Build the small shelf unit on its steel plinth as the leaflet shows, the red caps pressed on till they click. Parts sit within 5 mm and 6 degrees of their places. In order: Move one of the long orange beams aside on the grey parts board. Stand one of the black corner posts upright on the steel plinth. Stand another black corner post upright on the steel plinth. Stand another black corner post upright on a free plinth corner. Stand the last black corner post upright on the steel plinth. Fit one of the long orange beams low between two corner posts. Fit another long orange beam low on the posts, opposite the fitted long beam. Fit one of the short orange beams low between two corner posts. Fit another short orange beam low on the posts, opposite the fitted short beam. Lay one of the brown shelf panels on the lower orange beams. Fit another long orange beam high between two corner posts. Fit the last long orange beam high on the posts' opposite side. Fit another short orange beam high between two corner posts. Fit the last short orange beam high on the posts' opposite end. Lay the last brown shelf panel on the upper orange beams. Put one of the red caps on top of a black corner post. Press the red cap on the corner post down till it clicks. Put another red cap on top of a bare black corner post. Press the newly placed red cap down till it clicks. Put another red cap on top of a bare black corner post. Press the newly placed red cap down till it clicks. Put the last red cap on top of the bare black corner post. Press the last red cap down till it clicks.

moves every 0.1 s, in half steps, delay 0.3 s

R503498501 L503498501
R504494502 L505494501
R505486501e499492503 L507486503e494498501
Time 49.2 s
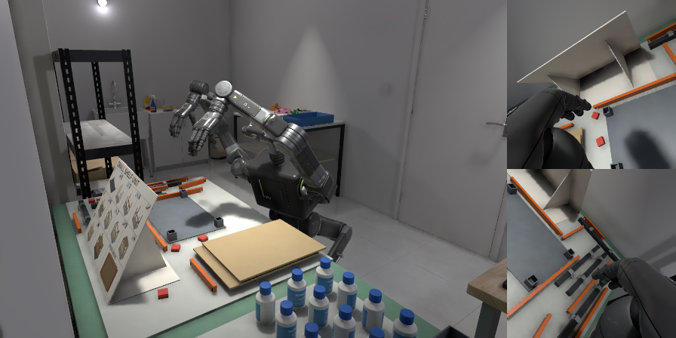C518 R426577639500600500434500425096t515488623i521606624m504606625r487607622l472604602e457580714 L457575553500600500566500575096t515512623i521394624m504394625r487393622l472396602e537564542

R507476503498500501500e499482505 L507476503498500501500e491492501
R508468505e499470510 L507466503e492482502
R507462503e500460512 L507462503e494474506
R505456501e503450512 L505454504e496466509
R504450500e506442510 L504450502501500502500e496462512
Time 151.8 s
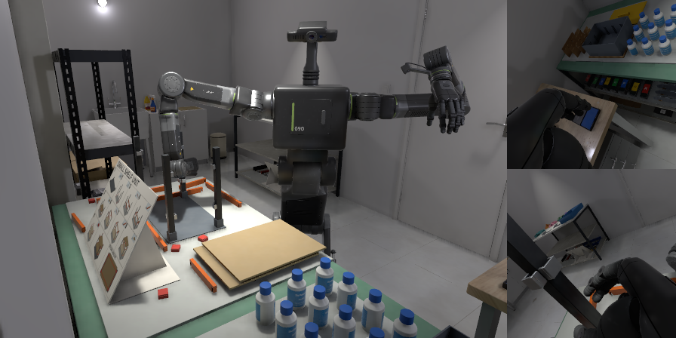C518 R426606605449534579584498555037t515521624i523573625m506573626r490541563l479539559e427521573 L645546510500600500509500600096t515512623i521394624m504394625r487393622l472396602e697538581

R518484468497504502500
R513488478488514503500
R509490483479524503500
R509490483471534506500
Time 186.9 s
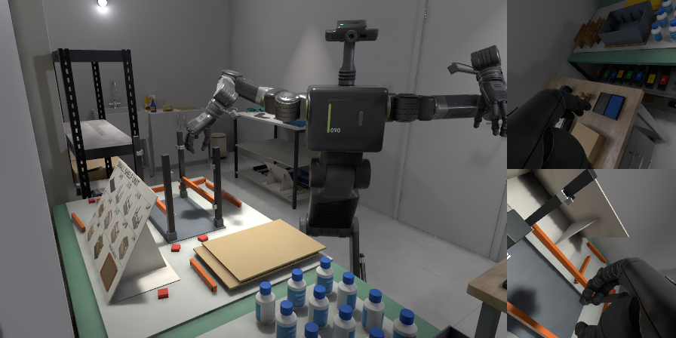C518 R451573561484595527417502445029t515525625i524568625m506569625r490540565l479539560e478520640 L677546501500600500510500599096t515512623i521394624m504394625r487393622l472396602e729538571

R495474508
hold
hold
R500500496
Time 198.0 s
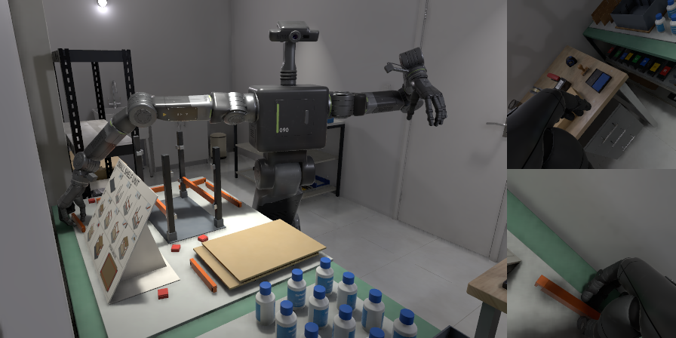C518 R338640540514598512425519437017t515532625i524564625m506564626r491540566l479539560e407538548 L646546539500600500476500597096t515512623i521394624m504394625r487393622l472396602e672538622

Rt500505498i499498499m500498499
Rt501513495i499495498m500495497r499501498l500500498
Rt502520491i498492496m500492495r500500497l500500497
Rt502521491i498490496m500490495l501500497
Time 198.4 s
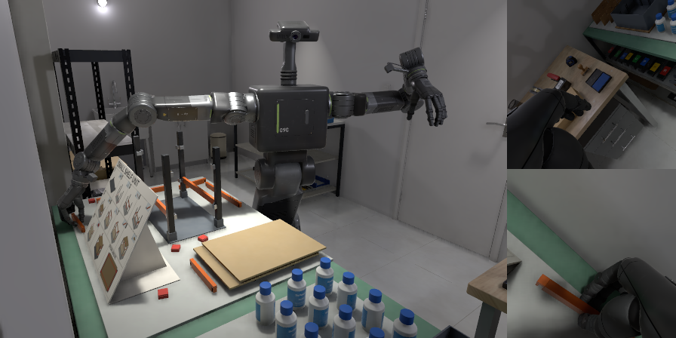C518 R338640540514598512425519437008t515536626i524559626m506559626r491540566l479539560e407538548 L646546539500600500476500597096t515512623i521394624m504394625r487393622l472396602e672538622

Rt502520492m499490495r500500497l501501497
Rr500500497
Rt502519493l500500498
Rr500500497l500500498
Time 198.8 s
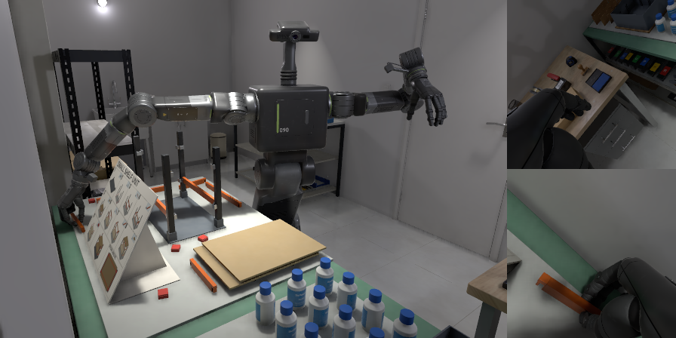C518 R338640540514598512425519437006t515539624i524559625m507559625r490540563l479539557e407538548 L646546539501600500476500597096t515512623i521394624m504394625r487393622l472396602e672538622

hold
Rl501498500
Rl501498501
hold
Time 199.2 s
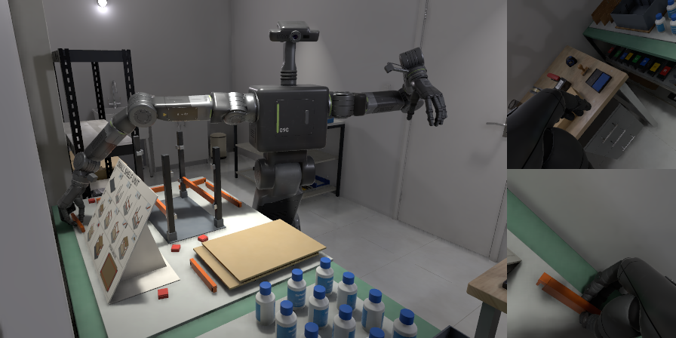C518 R338640540514598512425519437006t515538624i524559625m506559625r490540559l479540554e407538548 L646546539500600500476500597096t515512623i521394624m504394625r487393622l472396602e672538622

Rl501499501
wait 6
R502490499
R502480499
R503466498
R502454496
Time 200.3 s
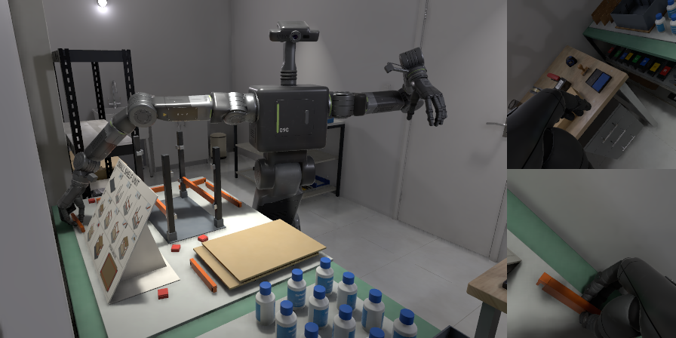C518 R338640540514598512425519437006t515538624i524559625m506559625r491540559l480537555e407538548 L646546539500600500476500597096t515512623i521394624m504394625r487393622l472396602e672538622

R502446496
R502446499
R502464499
R502484499
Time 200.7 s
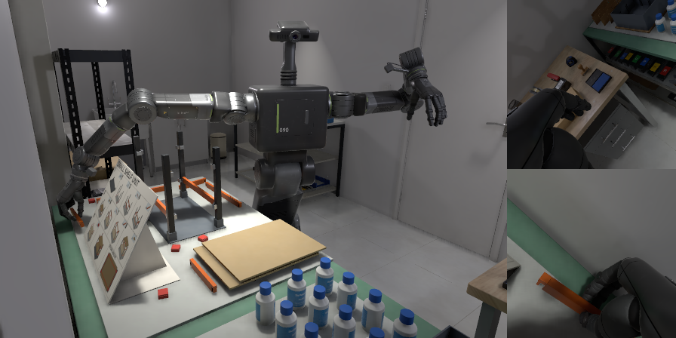C518 R338634540514598512424519437006t515538624i524559625m506559625r491540559l480537555e408535545 L646546539501600500476500597096t515512623i521394624m504394625r487393622l472396602e672538622

hold
hold
hold
R501488502498508504500
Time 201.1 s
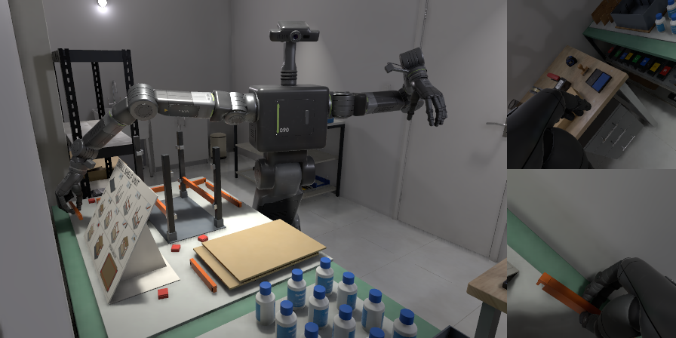C518 R338628540514598512424519437006t515538624i524559625m506559625r491540559l480537555e410531542 L646546539500600500476500597096t515512623i521394624m504394625r487393622l472396602e672538622

R497478507495520510500
R494470513490532515500
R491468520488542519500
R487462529489548521500e516468481
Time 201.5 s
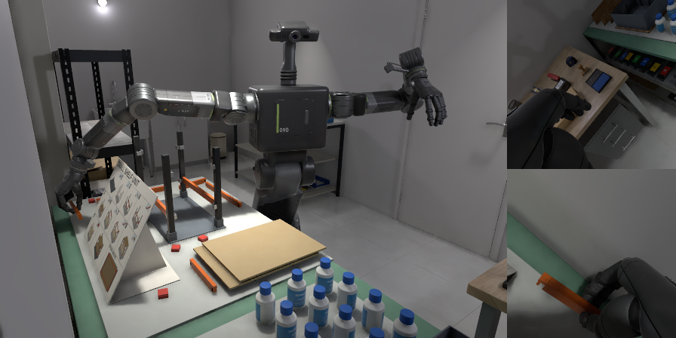C518 R338627540513599511422517440006t515538624i524559625m506559625r491540559l480537555e410530541 L646546539501600500476500597096t515512623i521394624m504394625r487393622l472396602e672538622

R486458534489550521500e515472482
R485456542490550518500e516474484
R486454546489552516500e514478485
R487452552489552516500
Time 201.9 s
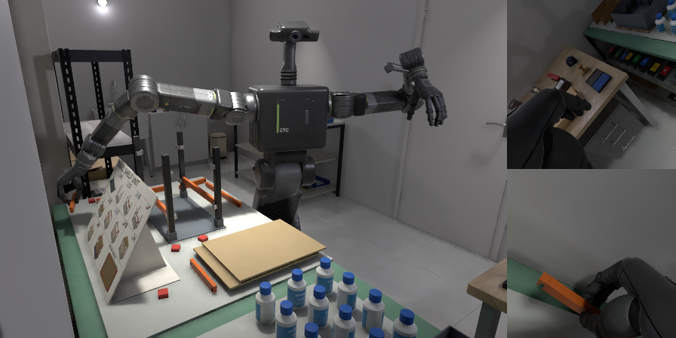C518 R335621545502600501406502465006t515538624i524559625m506559625r491540559l480537555e413524538 L646546539500600500476500597096t515512623i521394624m504394625r487393622l472396602e672538622

R490452557490552518500
R499454557489552516500
R505452558490552515500
R512454556489552513500
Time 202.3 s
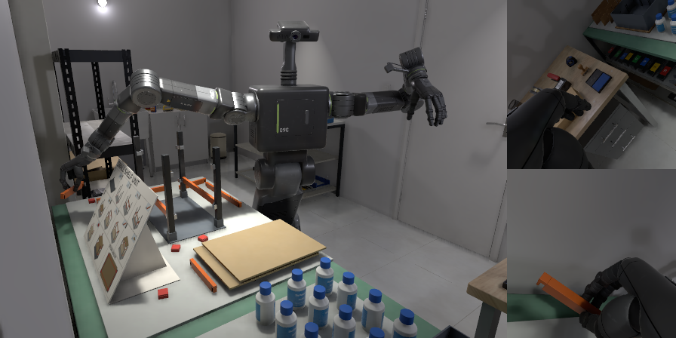C518 R331612554489599494401489500006t515538624i524559625m506559625r491540559l480537555e416519535 L646546539501600500476500597096t515512623i521394624m504394625r487393622l472396602e672538622

R518456557491554512500
R524458556491554512500
R527456556491554512500
R531460556493552511500
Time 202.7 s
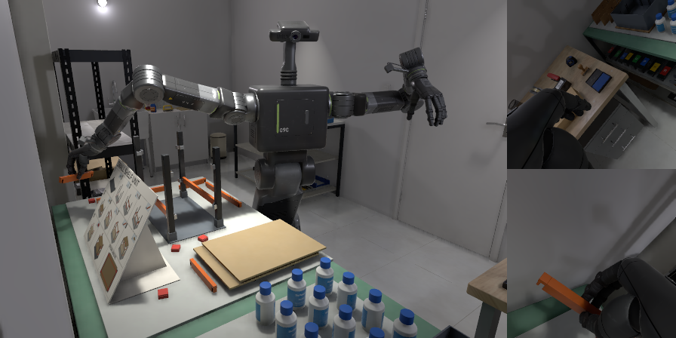C518 R332603566476597493409480537006t515538624i524559625m506559625r491540559l480537555e419516531 L646546539501600500476500597096t515512623i521394624m504394625r487393622l472396602e672538622

R533462555492552510500
R536466553492554510500
R539468553492554510500
R544468553492554510500
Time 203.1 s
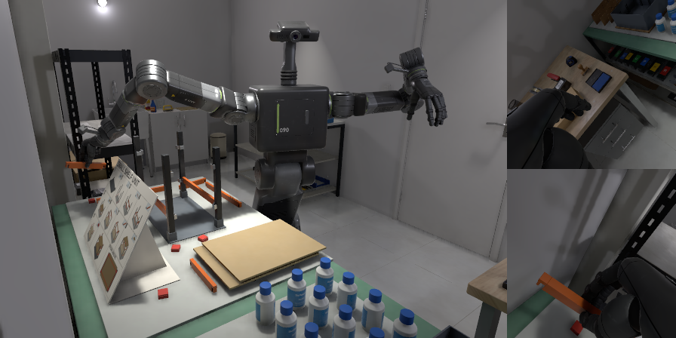C518 R337595578466594498432477569006t515538624i524559625m506559625r491540559l480537555e423512527 L646546539501600500476500597096t515512623i521394624m504394625r487393622l472396602e672538622

R544472550492552510500
R548474548492554510500
R548478546491554508500
R550480545492554507500
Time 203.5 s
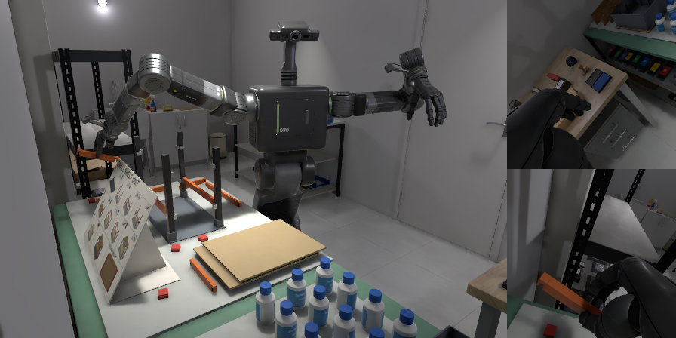C518 R344588590460592506464479591006t515538624i524559625m506559625r491540559l480537555e426507527 L646546539500600500476500597096t515512623i521394624m504394625r487393622l472396602e672538622

R552484543492554507500
R554484542492554507500
R555488537491554508500
R556492534492556507500
